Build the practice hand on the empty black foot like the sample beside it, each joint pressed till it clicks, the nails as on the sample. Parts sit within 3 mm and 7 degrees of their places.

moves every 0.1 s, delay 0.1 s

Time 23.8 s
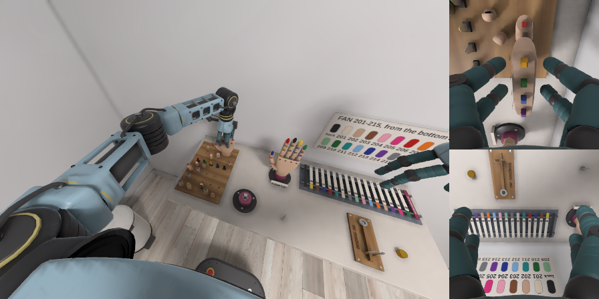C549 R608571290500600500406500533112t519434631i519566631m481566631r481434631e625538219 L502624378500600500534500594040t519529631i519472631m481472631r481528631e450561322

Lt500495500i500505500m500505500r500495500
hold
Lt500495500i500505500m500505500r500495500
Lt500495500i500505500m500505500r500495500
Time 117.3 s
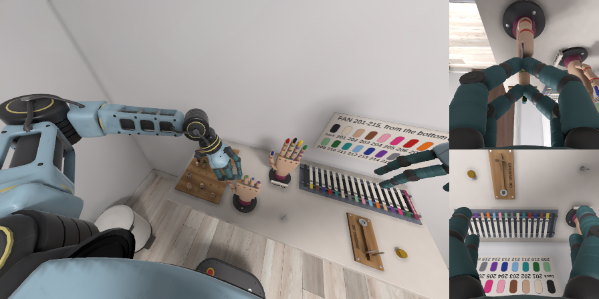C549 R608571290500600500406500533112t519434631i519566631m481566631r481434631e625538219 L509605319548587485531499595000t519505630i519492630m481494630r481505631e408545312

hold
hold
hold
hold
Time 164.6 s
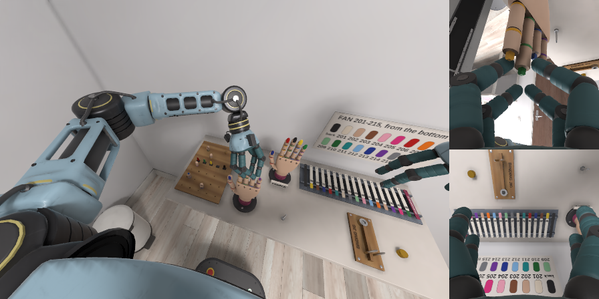C549 R608571290500600500406500533112t519434631i519566631m481566631r481434631e625538219 L521594314528580447582509556025t518520630i519479631m481485631r481515631e432549322

L499498499i500501500
L498491499500501500500
L496483501500503499500m500499500
L484483512501509499500
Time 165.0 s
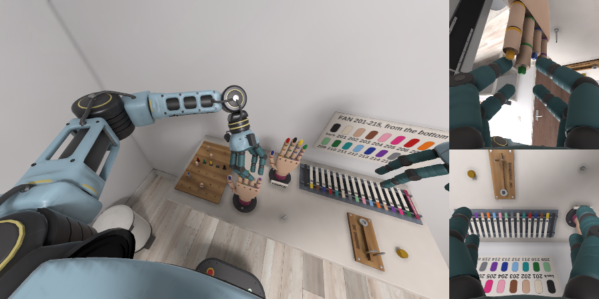C549 R608571290500600500406500533112t519434631i519566631m481566631r481434631e625538219 L521592314527580446583509555024t518520631i519480631m481481631r481519631e432548322

L470490524501516499500t500499500i500502500m500502500r500499500
L459505534502524499500i500501500m500501500r500499500
L454518537503530499500e504503501
L453529537504534499500m500499500
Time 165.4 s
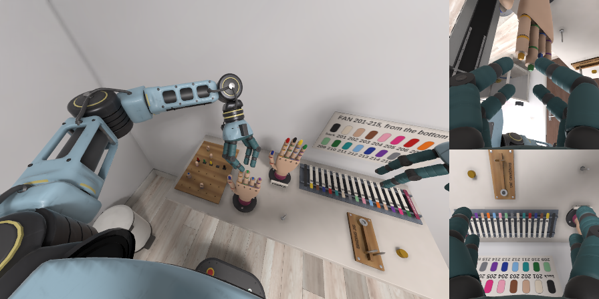C549 R608571290500600500406500533112t519434631i519566631m481566631r481434631e625538219 L512591322518580443592507539022t518519631i519481631m481482631r481519631e432548322

L453534536505537498500
L453537535506539498500r500501500
L454538534506541497500
L455539534506541497500
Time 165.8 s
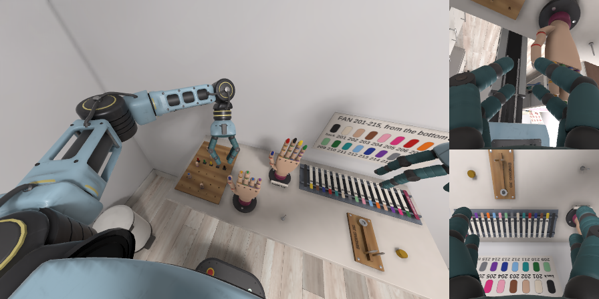C549 R608571290500600500406500533112t519434631i519566631m481566631r481434631e625538219 L496602334497583445600503499022t518519631i519481631m481481631r481519631e434551322

L455540534507540497500
L456541534507538496500
L456542533506537496500
L458542532506533496500
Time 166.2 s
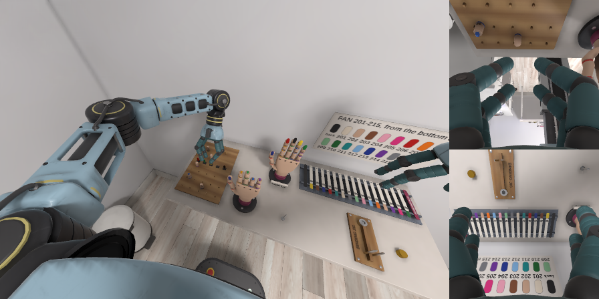C549 R608571290500600500406500533112t519434631i519566631m481566631r481434631e625538219 L481616346478587456590500456022t518519631i519481631m481481631r481519631e434555322

L460541531505529497500
L466536526504522497500
L474531519503517498500
L484520511
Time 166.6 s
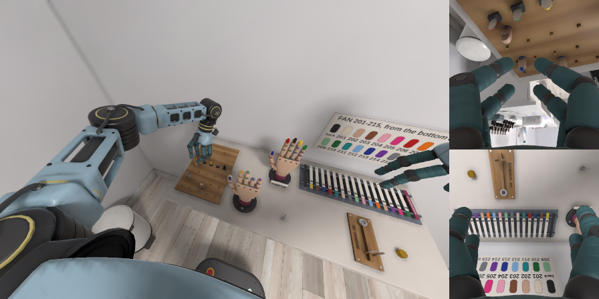C549 R608571290500600500406500533112t519434631i519566631m481566631r481434631e625538219 L469629356470590467572499431022t518519631i519481631m481481631r481519631e433558321

hold
L497503501
hold
L499500499
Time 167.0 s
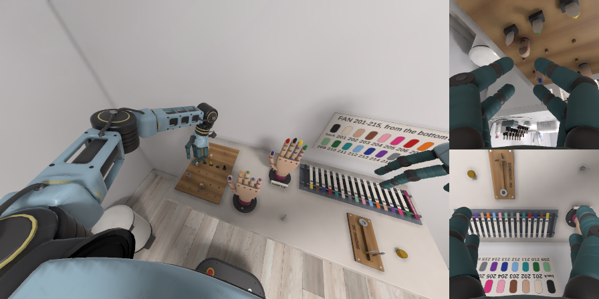C549 R608571290500600500406500533112t519434631i519566631m481566631r481434631e625538219 L466633358469590471568500427022t518519631i519481631m481481631r481519631e433559321

hold
L498504498502500498500
L496511496505500495500
L495517494507500493500
L494520493507500493500
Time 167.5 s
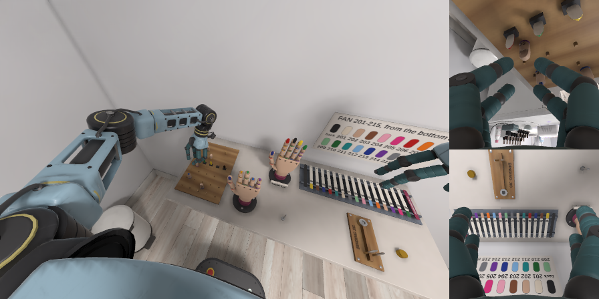C549 R608571290500600500406500533112t519434631i519566631m481566631r481434631e625538219 L465636357472593475568500426022t518519631i519481631m481481631r481519631e429560320

L495519494
L496516496
L498511498
hold
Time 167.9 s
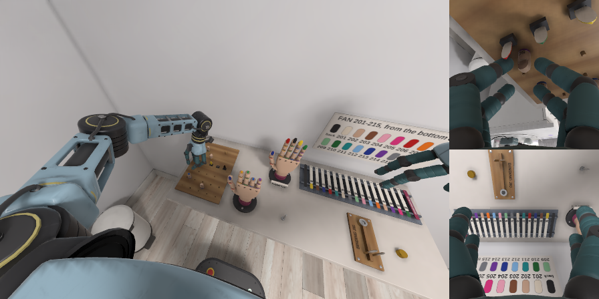C549 R608571290500600500406500533112t519434631i519566631m481566631r481434631e626538219 L464642356476595478568500427022t518519631i519481631m481481631r481519631e426561319

hold
hold
Lt500495500i500505500m500506500r500495500
hold
Lt500495500i500505500r500495500
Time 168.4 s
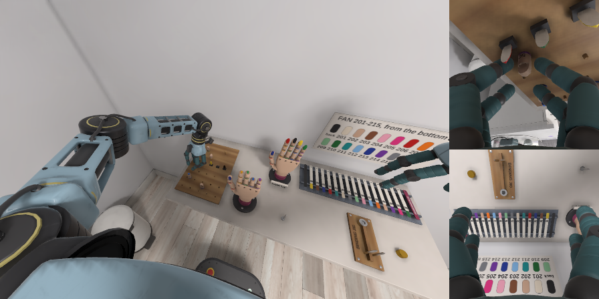C549 R608571290500600500406500533112t519434631i519566631m481566631r481434631e625538219 L464642356476595478568500427015t518515631i519484631m481484631r481516631e426562319

Lt500495500i500505500m500506500r500495500
Lt500495500i500505500m500506500r500495500
Lt500501500i500500499m500506500r500495500
Li500500499m500506499r500495500
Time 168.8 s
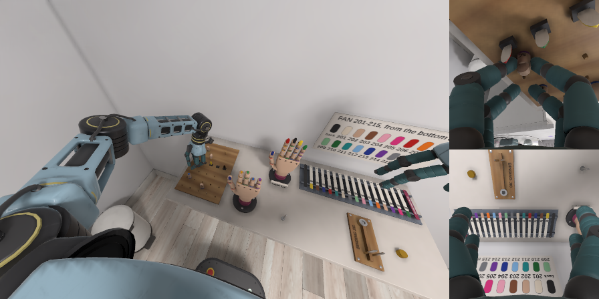C549 R608571290500600500406500533112t519434631i519566631m481566631r481434631e625538219 L464642356476595478568500427011t518513632i519485632m481490631r481512631e426562319

Lt500501499m500505500r500495500
Lr500495500
Lt500494498i500508497m500507497r500493497
Lt500483492i500525488m500523485r500477486
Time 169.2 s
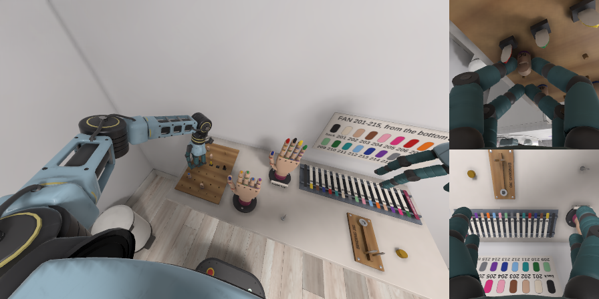C549 R608571290500600500406500533112t519434631i519566631m481566631r481434631e625538219 L464642356476595478568500427013t518514631i519485631m481494632r481508632e426562319

Lt500478489i500532482m500530478r500470479
hold
Li500531481m500529478r500471479
Lt500479489i500532480m500530478r500470478
Lr500469478
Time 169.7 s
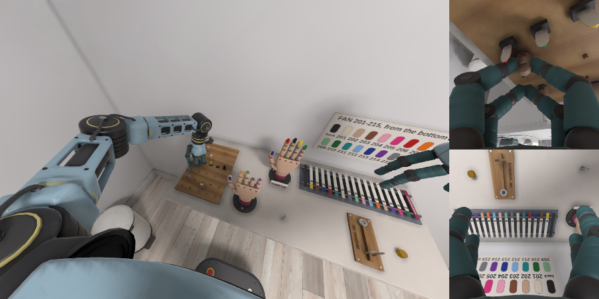C549 R608571290500600500406500533112t519434631i519566631m481566631r481434631e625538219 L464642356476595478568500427007t518511630i519488630m481496630r481506630e426562319

Lt500478488i500533479m500531476r500469477
Li500534478m500532476r500468476
Lt500474484i500539472m500536469r500463469
L500496499t500471481i500542466m500540463r500460463
L501490498500498500500t500470480i500543463m500541460r500459461
L506475493501489500500t500469479i500544461m500541458r500458459e497488502
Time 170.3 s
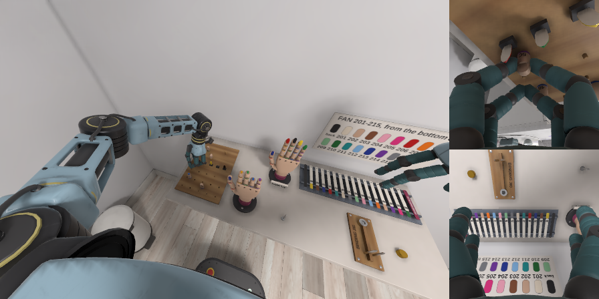C549 R608571290500600500406500533112t519434631i519566631m481566631r481434631e625538219 L464641356476595478568500427006t518510629i519488630m481496630r481505630e426561319

L513462488500478500500i500545460m500542457r500458458
L521454482500468500500t501468478i500545459m500542456r500458457
L527454479500461500500t501467476i500547455m500543452r500456453
L530457477500458500500
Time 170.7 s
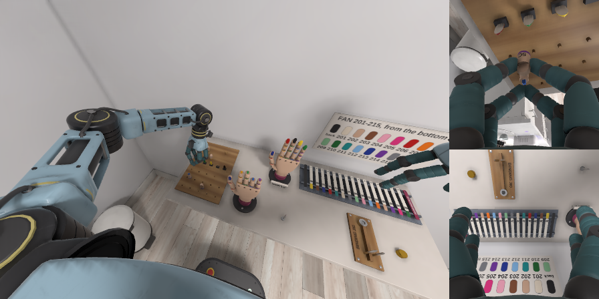C549 R608572290500600500406500533112t519434631i519566631m481566631r481434631e626538219 L470628351484595473587501451006t519510629i519488630m481496630r481505630e423556318

L531461477500457500500
L531465478499456499500
L530468479499456499500
L529471480499456499500
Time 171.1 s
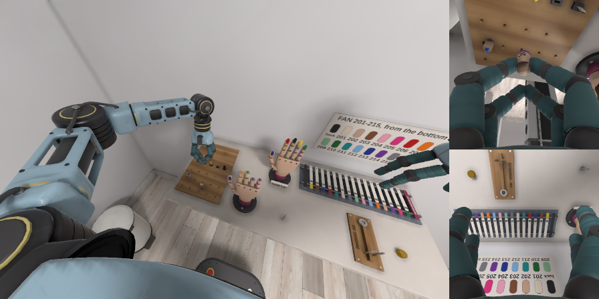C549 R608572290500600500406500533112t519434631i519566631m481566631r481434631e625538219 L483615343501595469600500505006t519510629i519488630m481496630r481505630e419553317

L529472481499456500500
L529474482500456500500e492489497
L528474483500457500500
L527476484500457499500
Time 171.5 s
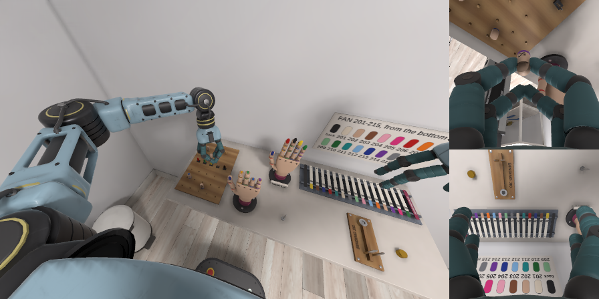C549 R608571290500600500406500533112t519434631i519566631m481566631r481434631e625538219 L491607339514595473588500547006t519510629i519488630m481496630r481505630e417550316

L528476483499457499500
L527477484499456499500
L527477484499456499500
L527477484500456499500
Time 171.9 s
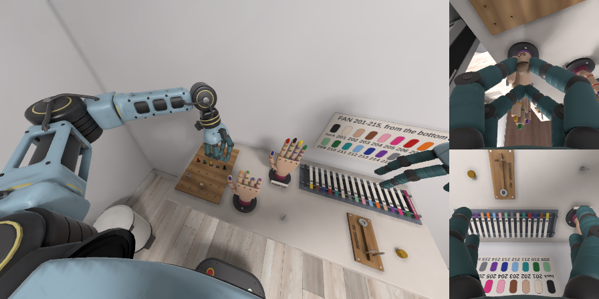C549 R608571290500600500406500533112t519434631i519566631m481566631r481434631e626538219 L501599334526595483555500584006t519510629i519488630m481496630r481505630e415547316

L528478484500457499500
L528478483500457499500
L528479482500457499500e517483506
L529479481500456499500e522479507
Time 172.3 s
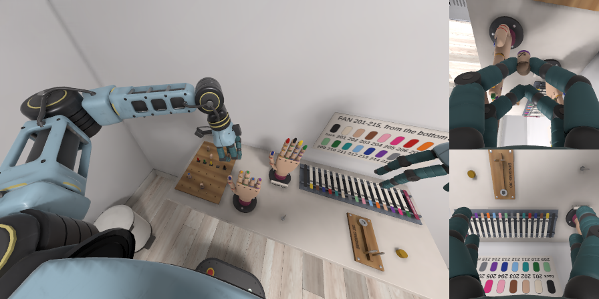C549 R608571290500600500406500533112t519434631i519566631m481566631r481434631e625538219 L511592329531595498508499600006t519510629i519488630m481496630r481505630e418542317

L529480481500456499500e530478508
L531481479500456499500e537477508
L534484477500457499500e545477508
L536492473501457499500t499468477i500547454e555477506
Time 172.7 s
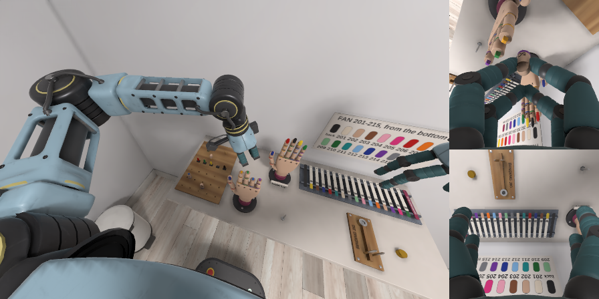C549 R608571290500600500406500533112t519434631i519566631m481566631r481434631e625538219 L523585322527595516454499589006t519510629i519488630m481496630r481505630e429534320

L537502472501459499500
L528515478500466499500
L517523486500475499500
L506520493500486499500
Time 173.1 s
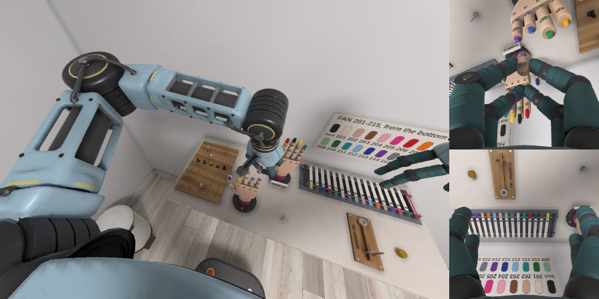C549 R608572290500600500406500533112t519434631i519566631m481566631r481434631e625538219 L531589316520595525426498567006t518510629i519488630m481496630r481505630e446530321

L500512497500493499500
L498504499
hold
hold
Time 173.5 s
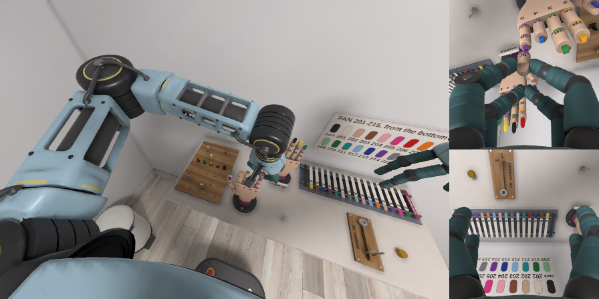C549 R608571290500600500406500533112t519434631i519566631m481566631r481434631e625538219 L532592315519595526422498563006t518510629i519488630m481496630r481505630e448531321

L498501501499499498500
L496503502498497497500
L496505502
L496505500499498498500
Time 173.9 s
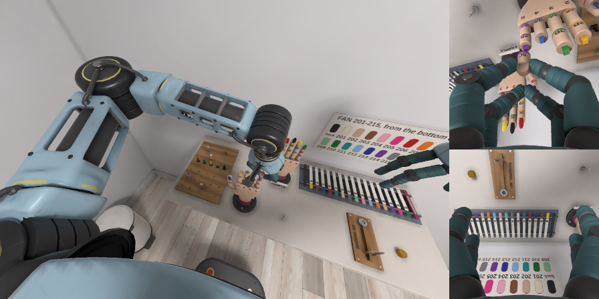C549 R608571290500600500406500533112t519434631i519566631m481566631r481434631e625538219 L531593316521595525421501561006t518510629i519488630m481496630r481505630e446532321

L498506499
L499507499
L499508500
L499508500
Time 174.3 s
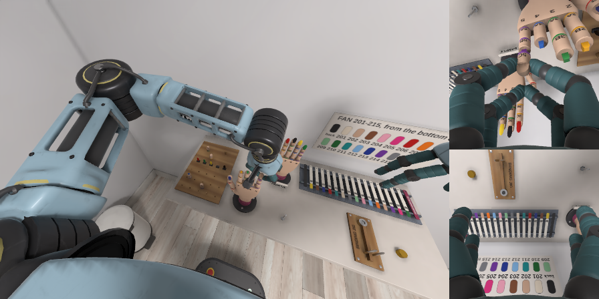C549 R608571290500600500406500533112t519434631i519566631m481566631r481434631e625538219 L531595316521594525420502560006t518510629i519488630m481496630r481505630e446533322

L499510500t501468478i500547453
L499513500
hold
Lt501467477i500547456m500543453
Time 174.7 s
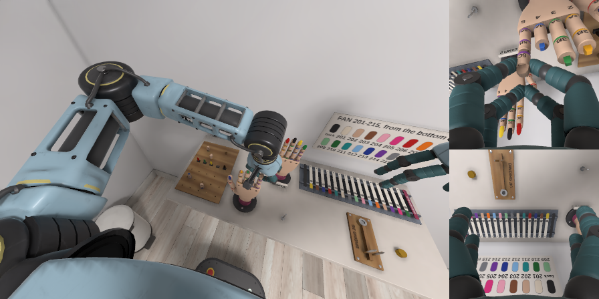C549 R608572291500600500406500533112t519434631i519566631m481566631r481434631e626538220 L532597316521595525420502560006t518510629i519488630m481496630r481505630e447534322

L499509501
hold
hold
L498504500
L498501500
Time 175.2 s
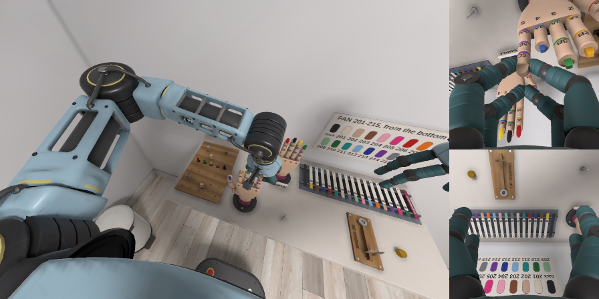C549 R608571291500600500406500533112t519434631i519566631m481566631r481434631e625538220 L532597316521595525420502560006t518510629i519488630m481496630r481505630e447535322

L499499500
L499498500500500500500t500474484i500540470m500537467r500463468
L498498499t500490496i500516493m500515492r500485492
L498498499t500501500i500499500m500499500r500501500
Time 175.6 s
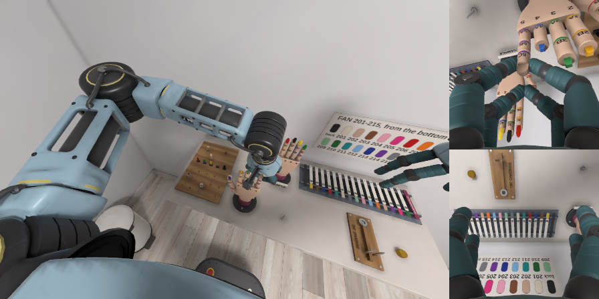C549 R608571290500600500406500533112t519434631i519566631m481566631r481434631e625538219 L531597316521595524420502560006t518510629i519488630m481496630r481505630e446534322

Lt500503500i500497500m500497500r500503500
Lt500505500i500496500m500495500r500505500
Lt500507501i500495500m500489500r500509500
Lr500509500
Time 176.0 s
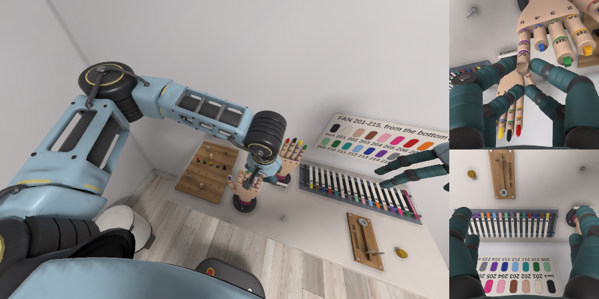C549 R608571290500600500406500533112t519434631i519566631m481566631r481434631e625538219 L531596316521595525420502560015t518515629i519484631m481492630r481510630e446534322

Lt500502501i500499500m500492500
L499497499
L499485499
L498470500501499500500
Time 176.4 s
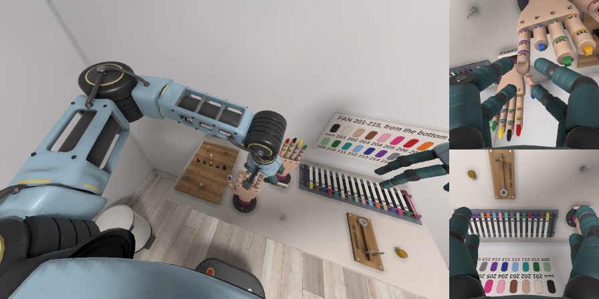C549 R608571290500600500406500533112t519434631i519566631m481566631r481434631e625538219 L531595316521595524420502560020t518518631i519481631m481483630r481518630e446534322

L494455504501498499500
L488448510502497499500t501502500i500499500m500498500r500502500e486477493
L478454522502496499500
L469469533503495499500
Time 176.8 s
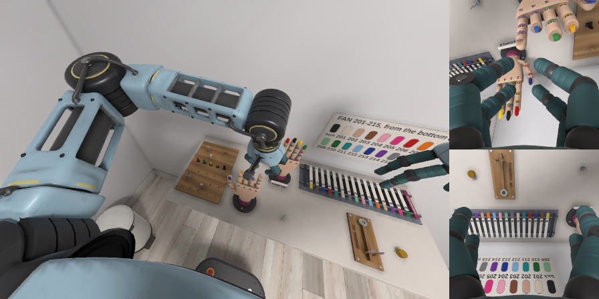C549 R608571290500600500406500533112t519434631i519566631m481566631r481434631e625538219 L529582318521594526419502559021t519519631i519481631m481482630r481518630e441527320

L462492541503495499500
L460512544503494498500
L460527543503494498500
L462535541504493499500
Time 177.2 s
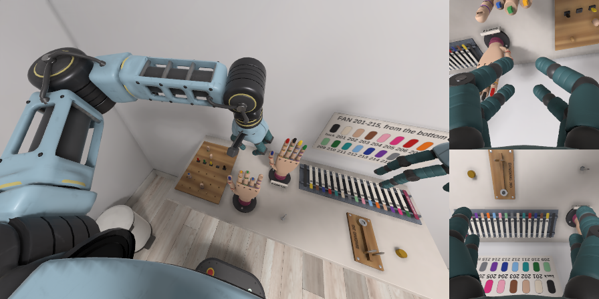C549 R608572290500600500406500533112t519434631i519566631m481566631r481434631e625538219 L516581333522593531415502553023t519520631i519481631m481481631r481519631e428531318

L463540538504493499500
L465543537505493499500
L466546535505493498500
L467547535505493498500e480519493
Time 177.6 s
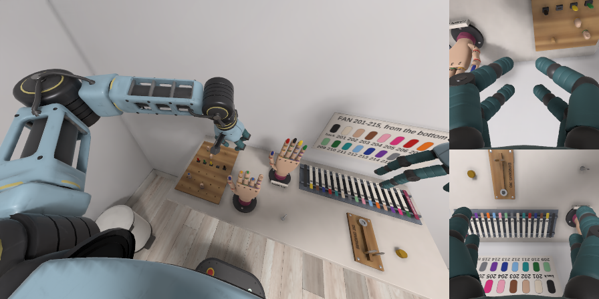C549 R608572290500600500406500533112t519434631i519566631m481566631r481434631e625538219 L505594347520591537411501546023t519520631i519481631m481481631r481520631e418539316

L468548534504493499500
L469549533504494499500
L469550532504494499500
L470551532504495499500
